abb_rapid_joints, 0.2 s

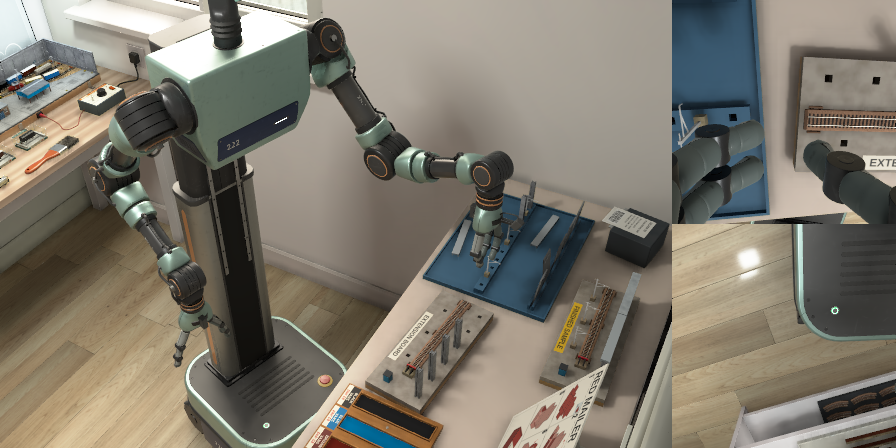R joints -49 1 107 0 -58 -90, 99 -241 670, 0 0 -100, -1 100 0, 126, tips 0 -75 146, 12 74 147, -12 74 147. L joints 29 9 85 13 -110 102, 566 283 936, 7 -7 -100, 19 -98 8, 22, tips 0 20 146, 12 -19 147, -12 -19 147. Torso joints 782. Base. Camera 1321 -831 2139, -58 51 -64, 68 73 -4
T_ROB_R: MoveAbsJ [-48.9,0.6,106.7,0.4,-57.9,-90.2], vmax, fine, tool0;
T_ROB_R: g_MoveTo 126.1;
T_ROB_R: Set_thumb [0.0,-74.9,145.6];
T_ROB_R: Set_index [11.5,73.7,146.7];
T_ROB_R: Set_middle [-11.5,73.7,146.7];
T_ROB_L: MoveAbsJ [28.9,9.3,84.9,13.2,-110.1,101.8], vmax, fine, tool0;
T_ROB_L: g_MoveTo 22.3;
T_ROB_L: Set_thumb [0.0,20.1,145.8];
T_ROB_L: Set_index [11.5,-19.4,146.5];
T_ROB_L: Set_middle [-11.5,-19.2,146.7];
Set_torso [781.8];
Set_base [0.0,0.0,0.0];

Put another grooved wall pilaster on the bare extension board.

T_ROB_R: MoveAbsJ [-48.9,0.6,106.6,0.3,-57.9,-90.2], vmax, fine, tool0;
T_ROB_L: MoveAbsJ [26.7,17.4,86.1,20.6,-110.1,91.2], vmax, fine, tool0;
T_ROB_L: g_MoveTo 22.0;
T_ROB_L: Set_thumb [0.0,20.6,145.7];
T_ROB_L: Set_index [11.5,-19.3,146.6];
T_ROB_L: Set_middle [-11.5,-19.3,146.7];
Set_base [0.0,0.1,0.0];
